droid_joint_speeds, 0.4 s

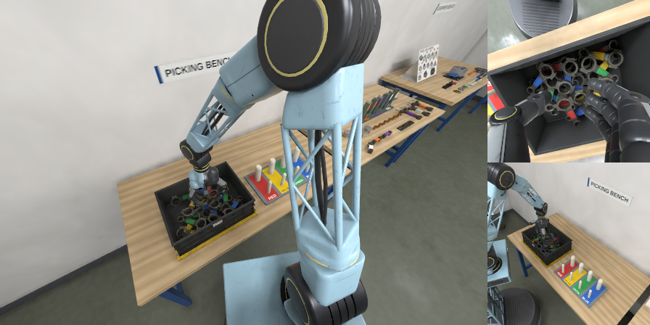R joints -11 22 26 125 -12 39 -47, 471 277 985, -6 -1 -100, -5 100 -1, 63, tips 0 -44 175, 30 42 178, 0 42 178, -30 42 178. Torso joints 518. Base. Camera 18 192 1669, 67 -10 -73, -15 -99 0

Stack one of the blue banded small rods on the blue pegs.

[0.31, 0.01, -0.25, 0.10, 0.45, -0.07, 0.47, 0.57, 0.000, 0.000, 0.000, 0.000, 0.000, 0.000, 0.000, 0.000, 0.000, 0.000, 0.000, 0.000, 0.000, 0.000, 0.000, 0.000]
